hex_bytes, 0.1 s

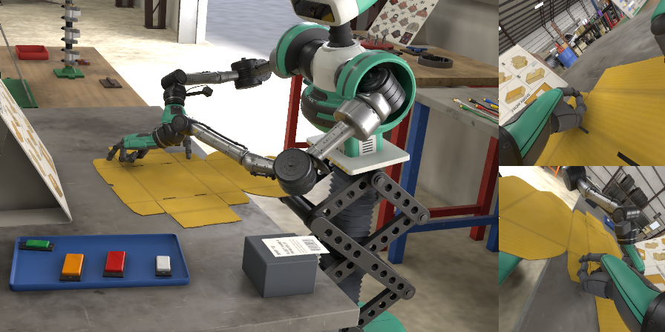R -143 685 1984, 2 99 -12, 19 -12 -97, 0, tips 33 78 94, 34 107 122, 5 40 64, -10 38 59, -22 38 54. L -271 697 1839, -30 95 7, 93 31 -20, 0, tips 33 -78 95, 26 -107 122, 5 -40 64, -10 -37 59, -22 -38 54. Base. Camera 688, 3 34 94, 100 -9 0

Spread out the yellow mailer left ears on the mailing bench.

80F8027FB800800800FFF8008008007EB8147FF8008008008008008008008008008068138067F880080BFFF8008008007F97E77FB800800800800800800800800800800800800
